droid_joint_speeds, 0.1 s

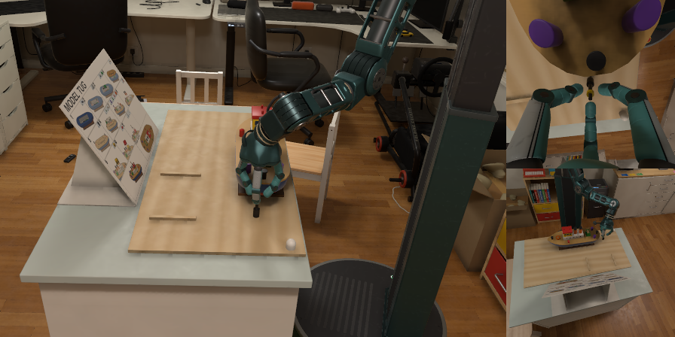R joints -63 20 72 -40 -88 -96, 332 343 76, 0 0 -100, -93 37 0, 28, tips 0 -22 152, 20 11 152, -19 11 152. Torso joints 786. Base. Camera 105 1292 716, 21 -84 -51, -96 -28 6

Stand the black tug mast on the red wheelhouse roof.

[0.00, 0.05, -0.44, -0.02, 0.30, 0.25, 0.81, 0.000, 0.000, 0.000, 0.000, 0.000, 0.000, 0.000, 0.000, 0.000, 0.000, 0.000, 0.000, 0.00]
